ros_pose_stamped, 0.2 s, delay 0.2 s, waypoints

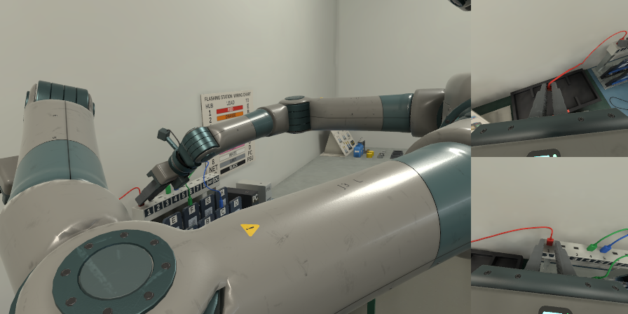R 838 59 265, 79 0 -62, 0 -100 0, 27. L 733 414 342, 63 -14 -77, -21 -98 0, 12. Base. Camera 151 726 566, 49 -84 -21, -87 -49 -5
right_pose: {position: {x: 0.8380, y: 0.0589, z: 0.2649}, orientation: {x: 0.900, y: -0.001, z: 0.437, w: 0.001}}
right_gripper: {position: 0.0269}
left_pose: {position: {x: 0.7326, y: 0.4139, z: 0.3425}, orientation: {x: 0.935, y: -0.098, z: 0.339, w: 0.037}}
left_gripper: {position: 0.0119}
base: {forward: 0.0000, left: 0.0000, turn_left: 0.000}

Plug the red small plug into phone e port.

right_pose: {position: {x: 0.7983, y: 0.0478, z: 0.3149}, orientation: {x: 0.900, y: -0.001, z: 0.436, w: 0.001}}
left_pose: {position: {x: 0.7314, y: 0.3959, z: 0.3425}, orientation: {x: 0.935, y: -0.097, z: 0.338, w: 0.037}}
left_gripper: {position: 0.0005}
base: {forward: -0.0001, left: -0.0004, turn_left: 0.000}
